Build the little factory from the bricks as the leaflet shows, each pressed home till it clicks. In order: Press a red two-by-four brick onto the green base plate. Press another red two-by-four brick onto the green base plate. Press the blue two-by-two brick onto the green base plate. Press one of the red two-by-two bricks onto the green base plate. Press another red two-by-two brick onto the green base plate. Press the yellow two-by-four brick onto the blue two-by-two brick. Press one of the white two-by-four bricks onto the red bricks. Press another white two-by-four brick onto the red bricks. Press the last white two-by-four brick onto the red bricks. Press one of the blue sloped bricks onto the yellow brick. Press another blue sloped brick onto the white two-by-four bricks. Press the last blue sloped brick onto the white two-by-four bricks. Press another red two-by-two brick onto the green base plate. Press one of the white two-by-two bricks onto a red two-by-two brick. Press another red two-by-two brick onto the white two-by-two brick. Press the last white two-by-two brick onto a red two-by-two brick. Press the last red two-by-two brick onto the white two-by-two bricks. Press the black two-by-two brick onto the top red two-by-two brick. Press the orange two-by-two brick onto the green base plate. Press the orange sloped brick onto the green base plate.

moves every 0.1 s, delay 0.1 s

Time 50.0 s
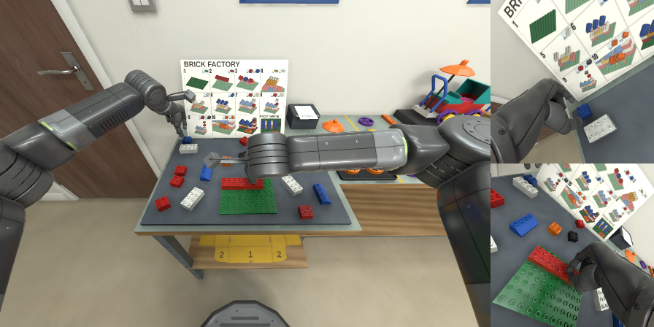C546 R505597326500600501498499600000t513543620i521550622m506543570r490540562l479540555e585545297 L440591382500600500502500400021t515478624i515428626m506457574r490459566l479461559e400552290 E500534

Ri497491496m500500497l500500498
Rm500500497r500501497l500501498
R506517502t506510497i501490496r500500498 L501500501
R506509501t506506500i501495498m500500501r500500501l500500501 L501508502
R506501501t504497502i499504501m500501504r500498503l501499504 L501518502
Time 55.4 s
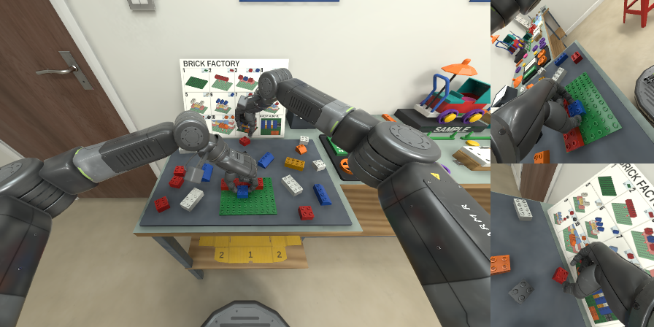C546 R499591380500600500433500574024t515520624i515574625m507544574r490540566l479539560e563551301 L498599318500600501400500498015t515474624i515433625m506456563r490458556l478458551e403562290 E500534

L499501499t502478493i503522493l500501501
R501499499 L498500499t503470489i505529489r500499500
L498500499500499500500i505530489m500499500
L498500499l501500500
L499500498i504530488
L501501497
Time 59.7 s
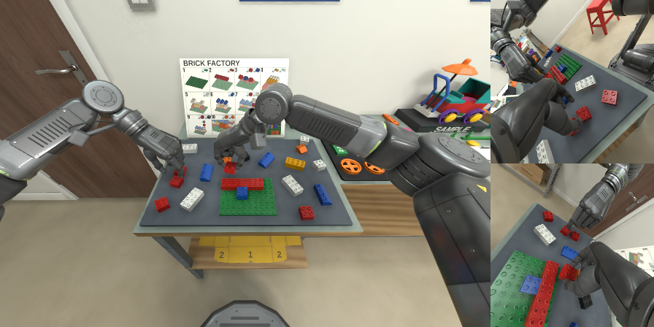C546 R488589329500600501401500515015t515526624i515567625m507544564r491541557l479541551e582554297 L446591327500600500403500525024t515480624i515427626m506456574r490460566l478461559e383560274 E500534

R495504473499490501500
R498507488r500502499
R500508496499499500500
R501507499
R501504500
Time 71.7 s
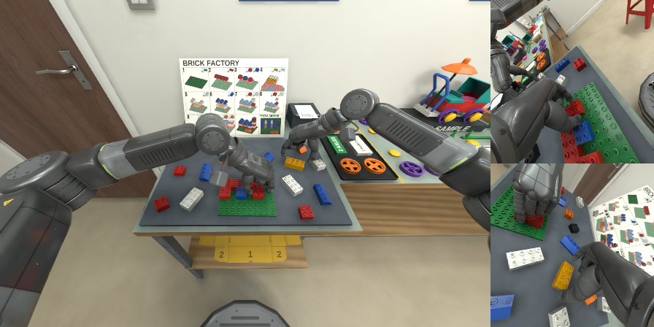C546 R542597348500600500407500537048t515503624i515589625m506544574r490541566l479539560e610560280 L509600317501600500400501497014t516473624i516433625m507455563r490457556l478458551e411562294 E500534

R499507499t500504500i500497500 L500496500t500501500i500498500
R500503499t500506500i500495500 L499492499t499502500i500498500
R500502499t500506500i500495500 L498487500i500498500
Rt500505500i500495500 L491480505
Rt501500500i500499500 L481476514t500502500i501500500m500501504r500501502l500501501e491487497
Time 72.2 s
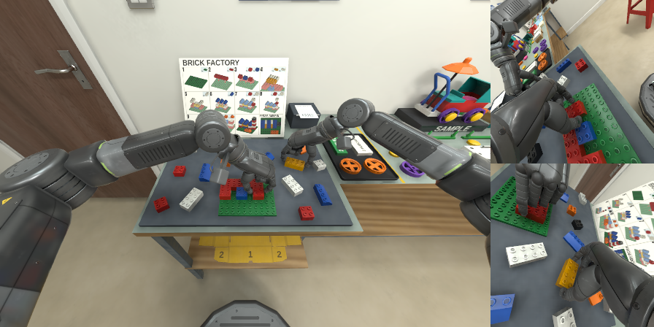C546 R543601348500600500407500537042t515508624i515585625m506544574r490541566l479539560e611562279 L509598317500600500400500496019t515476624i515429625m507455563r490457556l478458551e411560294 E500534

R499498499t501505500i501494500l500500499 L464476528500499500500i500501500m500500506r500502506l501502506
R499496499t501510500i501489500m500500497r500500497l500500497 L450480539t500504500i500497500m500500506r500501504l500501504
R499492499t500515499i501484499l501500497 L441486545t500508500i499491500m500500506r500503504l500501503
R497486498i501486499m500500497r500500497 L440491546t500513500i500486500m500501505r500502504l500500502
R490479492500498500500t500516499i501485499m500500497r500500497l501501498 L440496546500499500500t500516500i500484500m500501504e490498494
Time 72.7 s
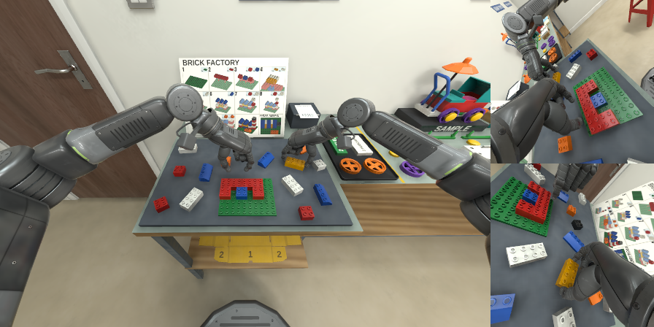C546 R543600348500600500407500537039t515509624i515583625m506544572r490541564l479539557e611561279 L491588331500600500400500495025t515481624i515426625m507456570r490459561l478460555e404557291 E500534

R479473485500495500500t501516499m501500497l501501498 L441498545
R461469473500491500500m501500497r500500497l500500498 L440499546500499501500r500500502l501500502
R446470463500488500500m500500497r500500497l500500498e485486514 L441500545500499501500t500502500
R439477458500486500500 L444500543r500499501
R442484458500487500500m500500497r500501497l500501498 L448499541r500499501l500500501
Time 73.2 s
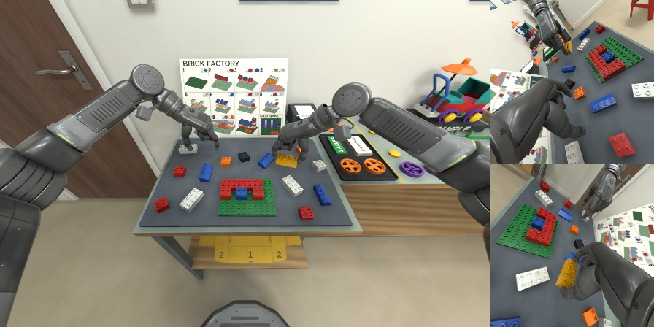C546 R529588339500600500404500527039t515510624i515583626m507544567r490540560l479540554e608557283 L462588354500600499400500494048t515496624i515410625m507457574r490461565l479460558e402556290 E500534

R442492458500487500500 L459499533
R441498458500486500500 L471501523
R450503464500488500500m500501498r499501499l500501499e471500517 L484503512
R464507473500491501500e478501512 L493506505
R481507486 L499507500
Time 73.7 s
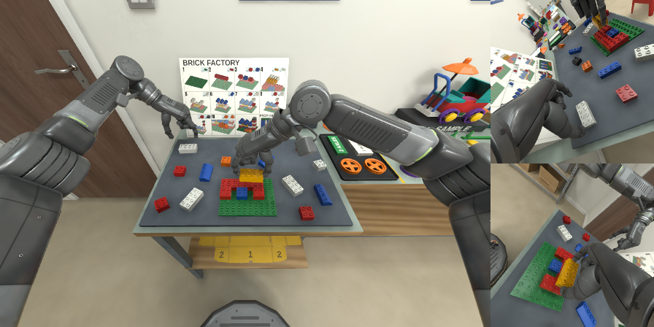C546 R502585319501600500400501505039t515510624i515583626m507544564r490542557l479541552e595554291 L444588368501600499400501494048t515496624i515410625m507457574r490460566l479460559e413552295 E500534

R493507494r500501499 L502507498
R499503499 L502503499
L501501499500499500500
hold
R501499499
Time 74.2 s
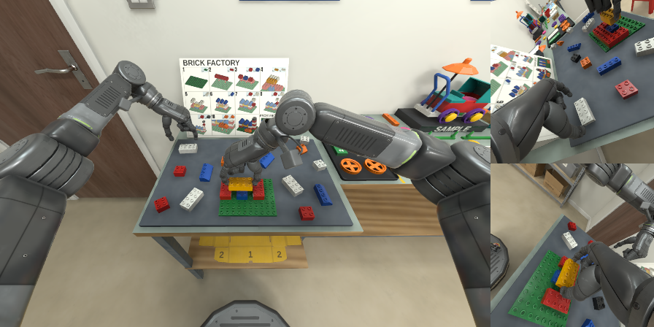C546 R496588316500600500400500501039t515510624i515583626m506545563r490543556l478542551e592555293 L444591369500600500400500493048t515496624i515410625m507457574r490460566l479460559e413553295 E500534

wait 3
L501498498
hold
R501499499
R502499499
hold
hold
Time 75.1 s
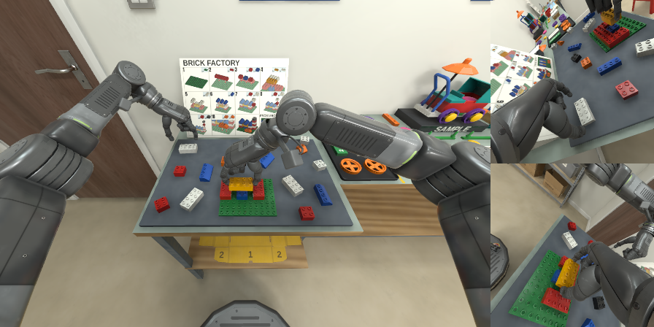C546 R497588316500600500400500501039t515510624i515583626m506545563r490543556l478542551e593555292 L444591368500600500400500493048t515496624i515410625m507457574r490460566l479460559e413553295 E500534

hold
R501504499500499500500
R502509499500498500500
R503513499
R502512499
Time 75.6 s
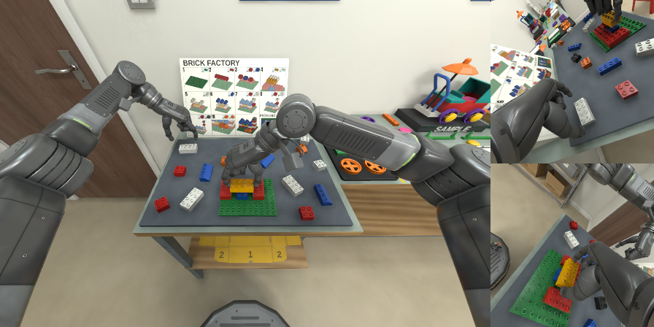C546 R497590316500600500400500500039t515510624i515583626m506545563r490543556l478542551e593556292 L444591368500600500400500493048t515496624i515410625m507457574r490460566l479460559e413553295 E500534

R501510499
R500508499
hold
hold
hold
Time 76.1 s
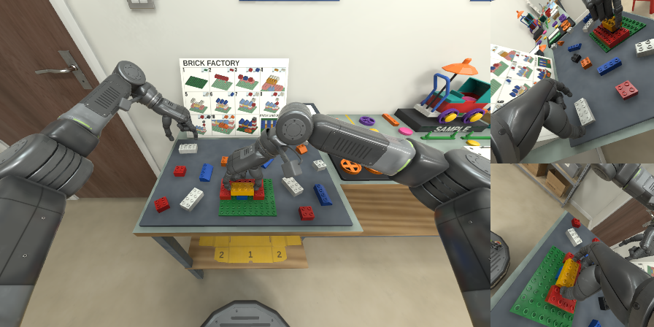C546 R497594316499600500400499500039t515510624i515583625m506545563r490543556l478542551e593559292 L444591369500600500400500493048t515496624i515410625m507457574r490460566l479460559e413553295 E500534

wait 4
L501499498
hold
hold
L501498499
hold
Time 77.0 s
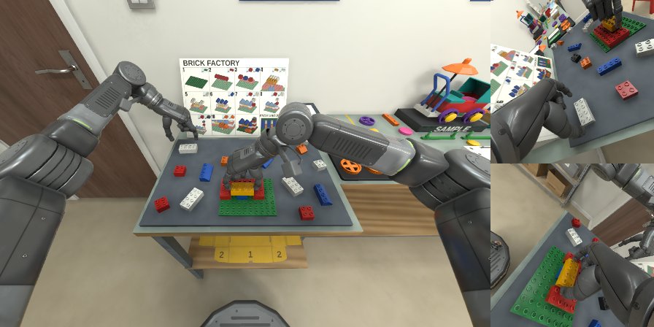C546 R497594316499600500400499500039t515510624i515583625m506545563r490543556l478542551e593559292 L444591368500600500400500493048t515496624i515410625m507457574r490460566l479460559e413553295 E500534

hold
R499501499t502524497i502477497
R498500500t503532494i503469494
R498500500
R498500500t503532494
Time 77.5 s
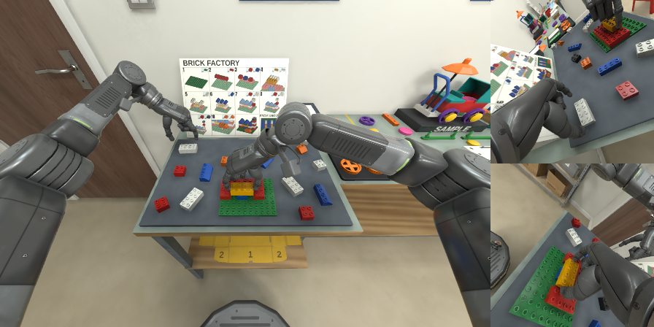C546 R497594316500600500400500500039t515510624i515582626m506545563r490543556l478542551e593559292 L444591368500600500400500493048t515496624i515410625m507457574r490460566l479460559e413553295 E500534

R499500499t502531494i502471494
R500501499t502529495i502473495
R501502498t502528495i502474495
R501503498t502531494i503472494
R501506498t503533493i504469493
R501508499t503534493i504468493
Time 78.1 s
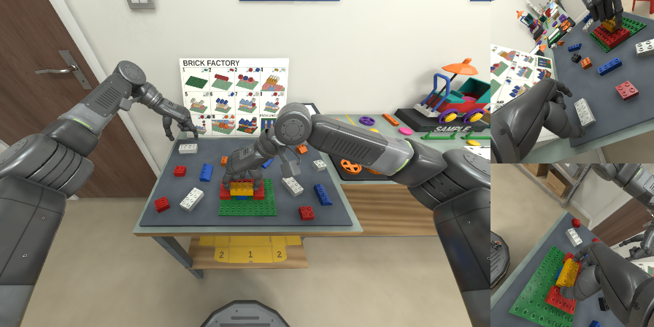C546 R497594316499600500400499500039t515510624i514582625m506545563r490543556l478542551e593559292 L444591369500600500400500493048t515496624i515410625m507457574r490460566l479460559e413553295 E500534

R501511499
R501512498
R501512498
hold
hold
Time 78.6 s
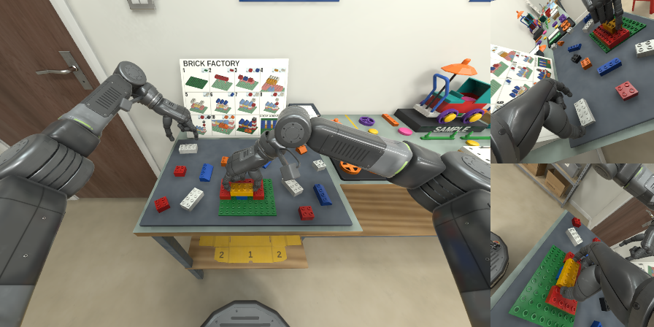C546 R497596317499600501400499500039t515510624i515582625m506545563r490543556l478542551e593560292 L444591369500600500400500493048t515496624i515410625m507457574r490460566l479460559e413553296 E500534

R501506498 L501509498
R501501498t502525496i503476496 L503518498
R501500498t501508500i501492500 L502523498
R501499498t500499500i500501500 L501519499e499507499
Rt500499500 L500512498
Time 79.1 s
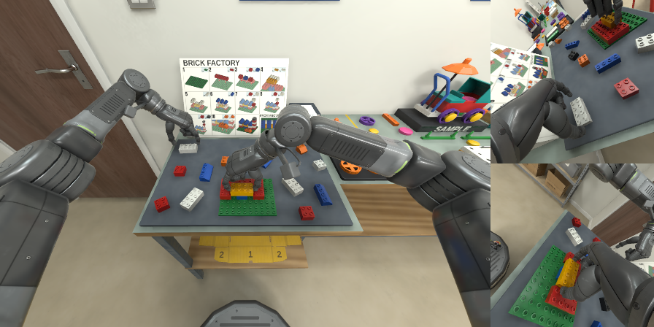C546 R497595316499600500400499500039t515509624i515582625m506545563r490543556l478542551e593560292 L445597368500600499400500493048t515496624i515410625m507457574r490460566l479460559e412557295 E500534

R501499498t500498500i500501500 L500507498t500497500i500503500
R501498498t500498500i500501500 L501504498t500495500i500505500
R501496499t500495500i500505500m500499502r500499501l500499501 L501502498t500495500i500505500
R501492499i500507500m500499505r500497503l500499504 Lt500495500i500505500
R502487500500501500500t500497500i500505500m500498507r500498506l500499503 Lt500495500i500505500
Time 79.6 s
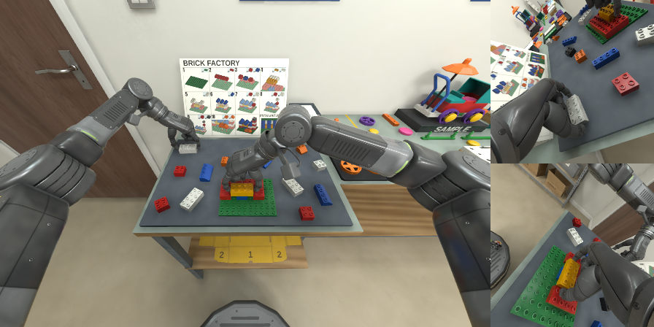C546 R497595316500600500400500500045t515506624i515586625m507545563r490542556l478541552e593560292 L445602368500600500400500493042t515492624i515414625m507457574r490460566l479460559e411558294 E500534

R507483501500506500500i500501500m500499507r500500505l501498503 Lt500499500i500501500
R517482503500514500500t500501500m500500506r500500503l501498503e517486491 L502496498t500494500i500506500m500500499r500500499
R533486506500526500500t500501500r500500502l501499503 L509492492t501488500i501512500m500500497r500500497l500500498
R546490509500536500500m500501502r500500502 L519486484501501500500t501485499i501515499l501500497
R552495510500540500500m500500501r500500502l500500502 L533480471m500500497r500500497
